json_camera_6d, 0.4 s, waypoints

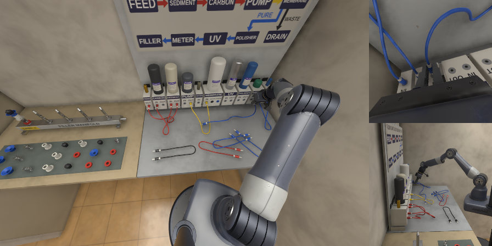R 472 -136 830, -4 19 98, -100 6 -5, 13. Base. Head 23 54. Camera 678, 0 -58 -81
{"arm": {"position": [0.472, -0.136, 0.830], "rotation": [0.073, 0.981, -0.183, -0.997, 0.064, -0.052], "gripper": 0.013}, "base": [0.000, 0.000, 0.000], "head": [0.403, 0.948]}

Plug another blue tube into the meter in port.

{"arm": {"position": [0.471, -0.147, 0.838], "rotation": [0.073, 0.980, -0.183, -0.997, 0.064, -0.052], "gripper": 0.000}, "base": [0.000, 0.000, 0.000], "head": [0.400, 0.946]}
